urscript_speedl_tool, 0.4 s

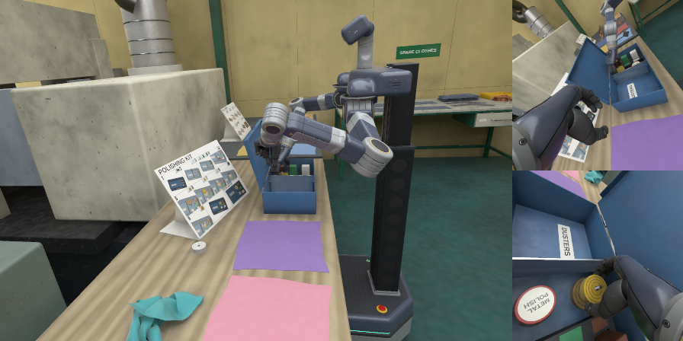R 87 534 1333, 0 100 1, -74 0 -68, 53, tips 15 11 124, 24 78 125, 6 79 125, -10 42 56, -22 41 51. L 30 334 940, -3 98 18, 16 18 -97, 36, tips 15 -21 124, 24 -72 125, 6 -72 126, -10 -40 66, -22 -39 59. Base. Camera 603, -3 35 94, 100 8 0

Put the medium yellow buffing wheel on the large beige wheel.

speedl(in_tool([0.000, 0.000, 0.000, 0.00, 0.00, 0.00]), a=5) # right
rq_move(88) # right
set_thumb([-0.001, -0.027, 0.001]) # right
set_index([0.000, 0.024, 0.001]) # right
set_middle([0.000, 0.024, 0.002]) # right
set_ring([0.000, -0.002, 0.003]) # right
set_little([0.000, 0.000, 0.000]) # right
speedl(in_tool([0.000, 0.000, 0.000, 0.00, 0.00, 0.00]), a=5) # left
rq_move(160) # left
set_thumb([0.000, 0.000, 0.000]) # left
set_index([0.000, 0.000, 0.000]) # left
set_middle([0.000, 0.000, 0.000]) # left
set_ring([0.000, 0.000, 0.000]) # left
set_little([0.000, 0.000, 0.000]) # left
set_base([0.000, 0.000, 0.000])
